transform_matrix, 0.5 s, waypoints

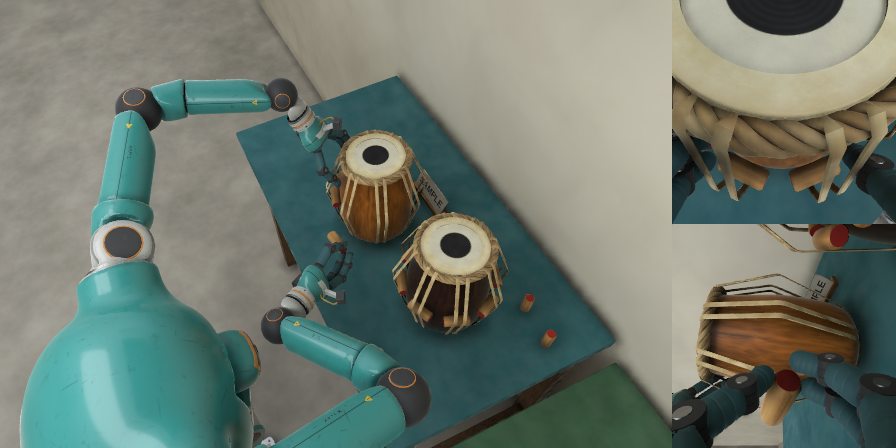R 461 156 932, 87 45 -17, -3 -29 -96, 14, tips 0 -15 146, 12 12 145, -12 19 147. L 573 351 969, 38 -40 -84, -74 -68 -1, 90, tips 0 51 146, 12 -54 146, -12 -58 147. Base. Camera 204 -412 1919, 23 53 -81, 87 -49 -7
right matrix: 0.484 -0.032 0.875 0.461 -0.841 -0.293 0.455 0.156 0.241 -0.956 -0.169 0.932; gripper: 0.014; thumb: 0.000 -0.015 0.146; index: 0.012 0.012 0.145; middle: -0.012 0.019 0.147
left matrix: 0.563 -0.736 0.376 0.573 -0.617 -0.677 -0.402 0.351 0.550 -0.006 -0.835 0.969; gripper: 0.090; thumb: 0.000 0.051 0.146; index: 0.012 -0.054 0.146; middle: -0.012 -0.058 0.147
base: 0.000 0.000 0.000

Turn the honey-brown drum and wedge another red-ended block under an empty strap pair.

right matrix: 0.458 -0.037 0.888 0.468 -0.853 -0.299 0.428 0.159 0.250 -0.954 -0.169 0.934; gripper: 0.000; thumb: 0.000 -0.011 0.144; index: 0.012 0.013 0.146; middle: -0.012 0.012 0.145
left matrix: 0.547 -0.755 0.361 0.570 -0.633 -0.655 -0.412 0.349 0.548 -0.004 -0.837 0.970; gripper: 0.089; thumb: 0.000 0.052 0.146; index: 0.012 -0.055 0.146; middle: -0.012 -0.059 0.147
